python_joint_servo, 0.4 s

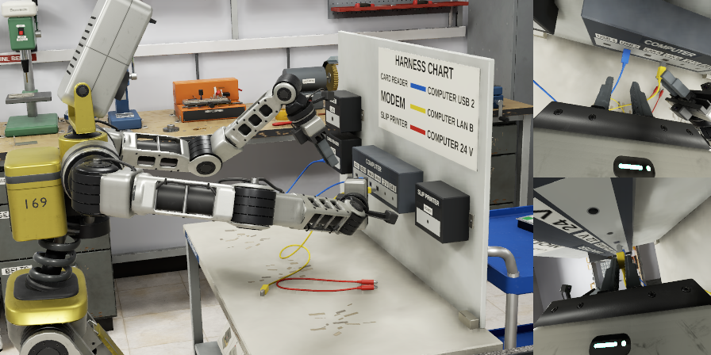R joints 84 25 -105 58 -143 -31 -37, 673 -21 996, 51 86 -1, 0 -1 -100, 12. L joints 75 4 -34 69 28 -105 31, 629 86 1057, 50 -4 -87, -2 -100 3, 31. Torso joints 369. Base. Camera -10 -1727 1514, 25 94 -25, 96 -26 -4
right.servo_j([1.462, 0.441, -1.841, 1.017, -2.495, -0.547, -0.638])
right.gripper.move(0.012)
left.servo_j([1.310, 0.063, -0.589, 1.200, 0.496, -1.828, 0.550])
left.gripper.move(0.031)
torso.move(0.369)
base.move(0.000, 0.000, 0.000)

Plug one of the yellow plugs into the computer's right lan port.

right.servo_j([1.482, 0.375, -1.916, 0.896, -2.446, -0.612, -0.612])
right.gripper.move(0.000)
left.servo_j([1.310, 0.063, -0.589, 1.190, 0.496, -1.821, 0.546])
